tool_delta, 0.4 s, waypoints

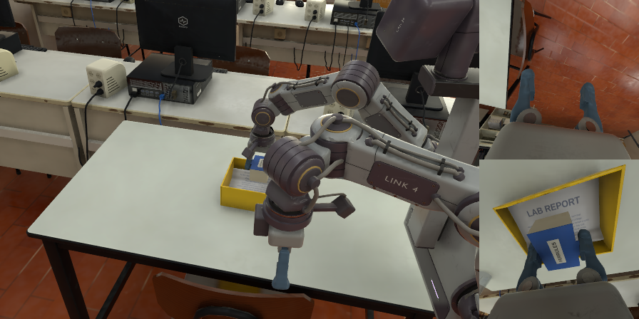R 82 717 953, 0 100 0, -97 0 23, 56. L 79 495 424, 0 100 0, -8 0 -100, 72. Base. Camera 833, 2 59 81, 100 -3 0

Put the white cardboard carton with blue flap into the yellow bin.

R499501525500500500484 B500500500
